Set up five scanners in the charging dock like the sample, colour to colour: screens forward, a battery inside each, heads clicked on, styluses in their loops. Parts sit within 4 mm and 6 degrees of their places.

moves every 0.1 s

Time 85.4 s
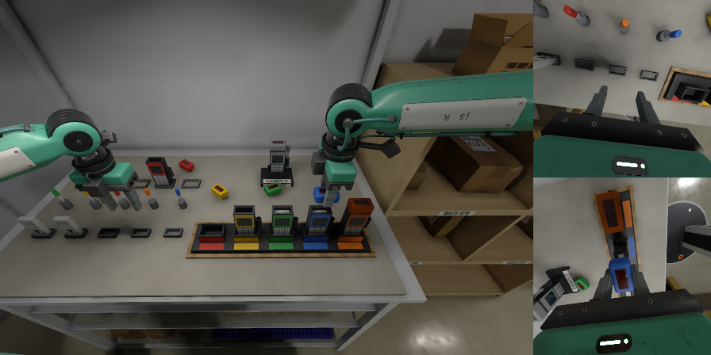C542 R534594335500600500500500400032e620522302 L408606340501600501600499500051e344554275

L445505501
L445504501
L445504501
L446505501
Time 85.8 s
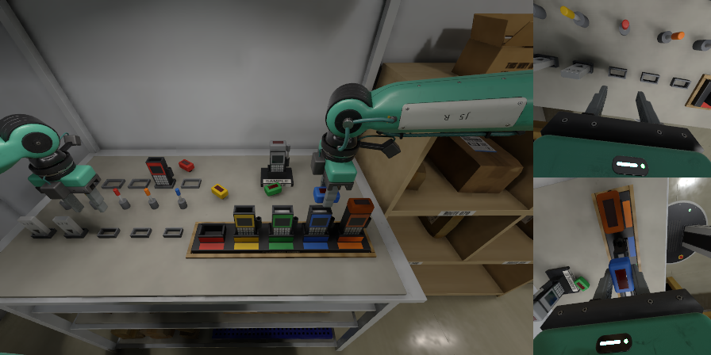C542 R534594335500600500500500400032e620522302 L384609341501600501600499500051e340557261

L446505501
L449506501
L456507501
L468508501
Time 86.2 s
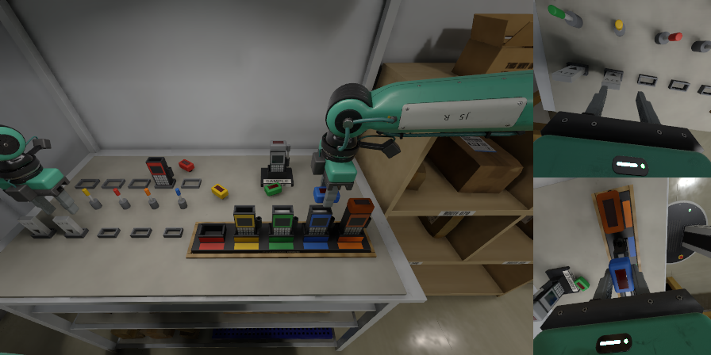C542 R535594335500600500500500400032e620522302 L364612342500600501600500500051e338558253

L480508500
L491506499
L498502499500500500500
hold
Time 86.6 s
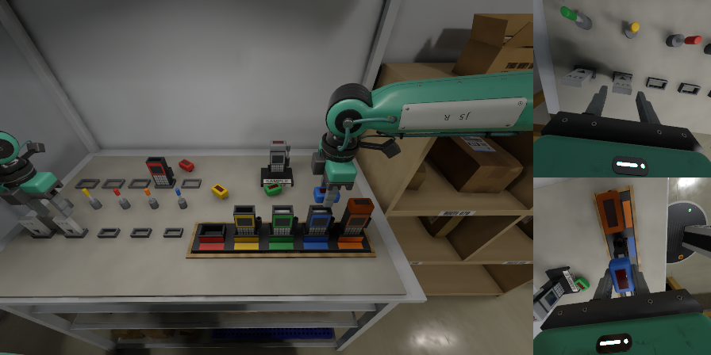C542 R535594335500600500500500400032e620522302 L359614342500600500600500500051e338558251

L501498499
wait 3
L502498499
hold
L502498499
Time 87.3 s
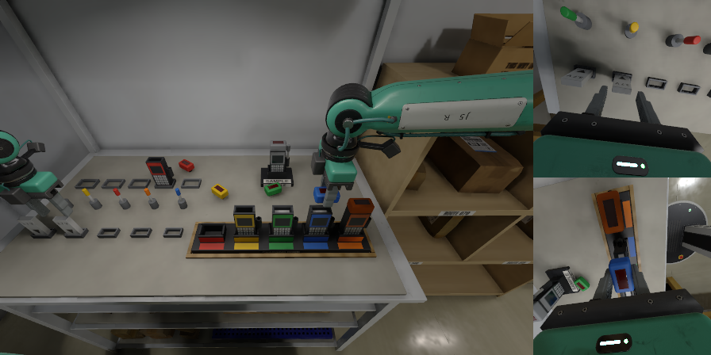C542 R535594335500600500500500400032e620522302 L360614342500600500600500500051e338558251

hold
hold
R500507499500500499500
R499514500500500498500 L501500499
R499519500500500498500 L501508498
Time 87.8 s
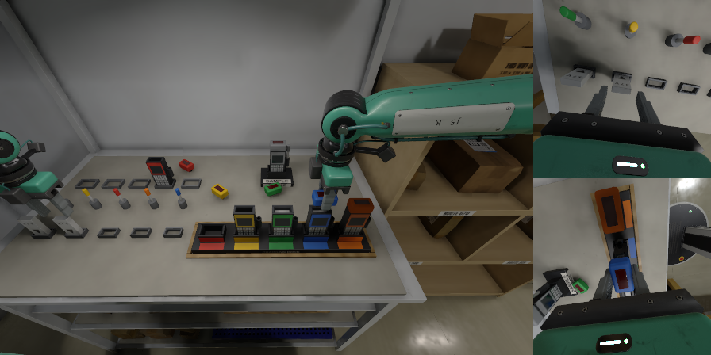C542 R534598335502600500500500400032e619523303 L360615343500600501600500500051e338558252

R499519500500500498500 L500516498500499501500
R500517499 L500516497
R500515499501500500500 L501512498500500500460
R501514498e498504503 L501506499500500500460
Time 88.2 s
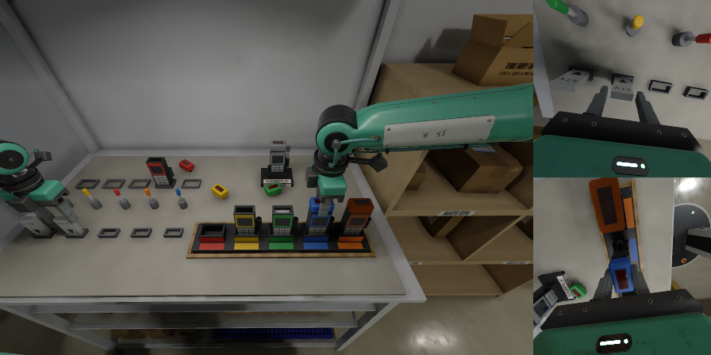C542 R534604336503600501500501400032e617525306 L360621342500600500600500501039e338558252

R502516498 L501502500500500500460
R502513499 L501500500500500500490
R502512499 L501499500500500500490
R502506499 L501493500500500500490
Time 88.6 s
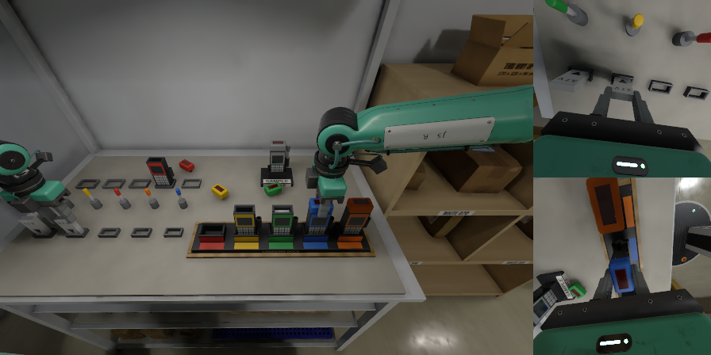C542 R533604336502600500500500400032e617526306 L360621342500600500600500501037e338558253

R502501499500500498513 L502485500
R502500499 L507474500
L516468499
L530470497
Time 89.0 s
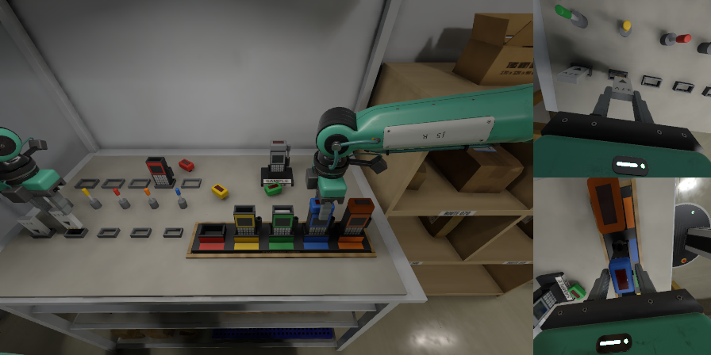C542 R534604335503600500500500400045e617525306 L364611342500600501600500501037e338558252

R502496498 L543478496
R501491499 L551483497e503495521
R501484500e499496499 L553485498e504492525
R501475500500499500500e500490495 L554486498e506491527
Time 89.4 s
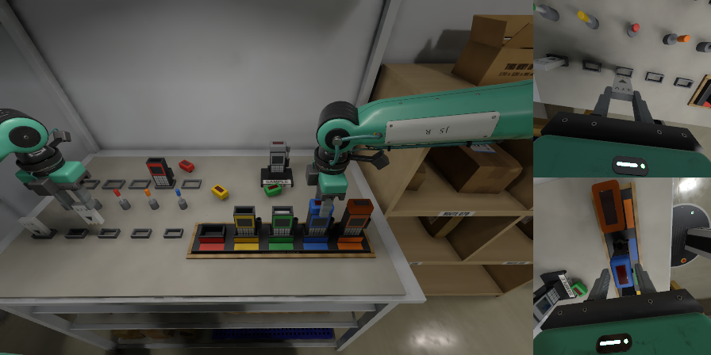C542 R534600335504600500500500400045e617524305 L385605341500600500600500501037e339556259

R501470501500497500500 L555485497
R501474504500493501500 L555485496
R501484507500488500500 L555486496
R501493511500484500500 L554486498
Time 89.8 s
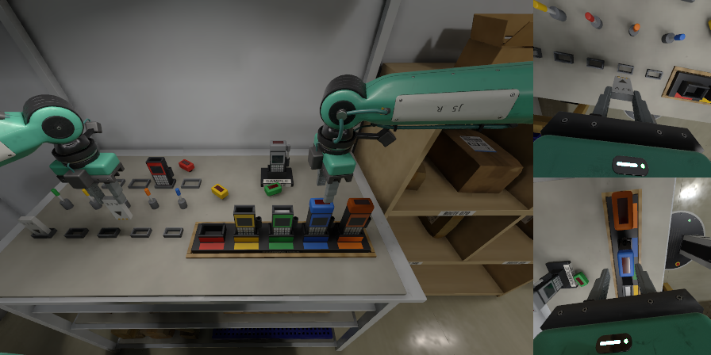C542 R534591338503600501513500401045e617520303 L408598340500600500600500501037e343553272

R501496512500481500500 L554486498
R502498513499481501500 L554485497e520486541
R502498513499480501500 L555485496e524482542
R501497513500480500500 L554485497
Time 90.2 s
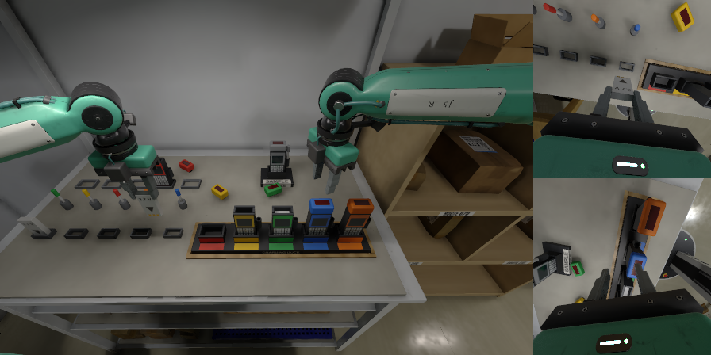C542 R534590344502600500541500409045e617523305 L431593339500600500600500501037e351547288

R501497512500481500500 L554485497
R501497513500481500500 L554485497
R501498513500480500500e497504504 L555486497
R501498513500480500500e496503504 L555485497500501500500
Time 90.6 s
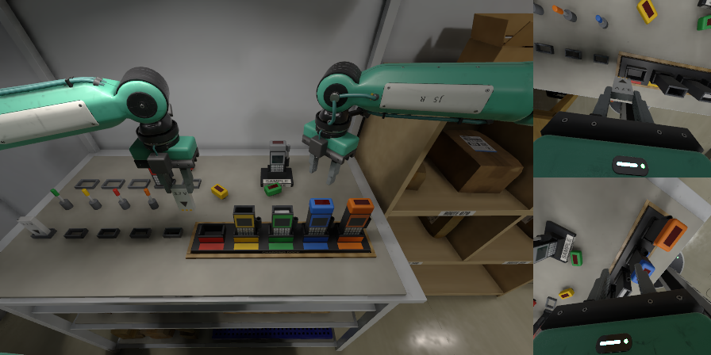C542 R534589350502600501565499424045e615525306 L453587338500600500600500501037e364541305

R501497513500481501500 L554485496e542482536
R501497512500481501500 L554486496e544482533
R501497512500481500500 L553487497e544483529
R500498513500480500500 L547490497
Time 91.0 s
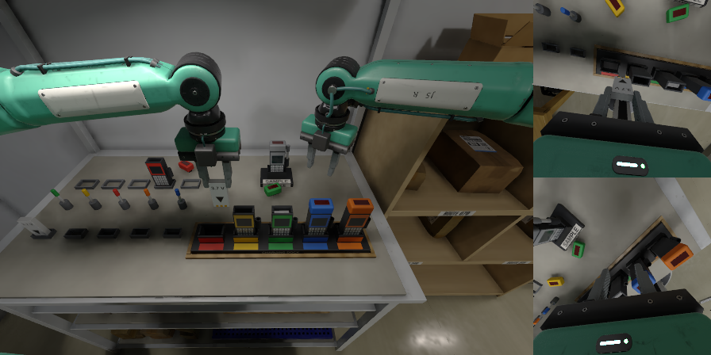C542 R534589356501600501584500445045e614527308 L476581337500600500600500500037e383533319

R500497513500480500500 L540494498
R501497512500481500500 L527499498
R500497512500481500500 L515503498
R499497513500480500500 L506503498
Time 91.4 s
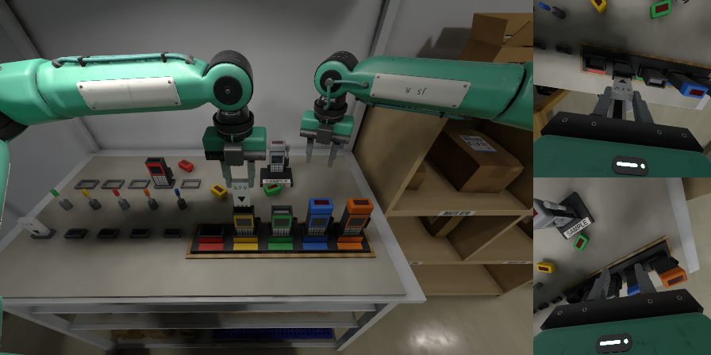C542 R534588362500600501596500472045e612529310 L486582336500600500600500500037e394531325

R499497513500480500500
R500499511500483500500 L500499499
R501502509500485500500
R501505506500490500500
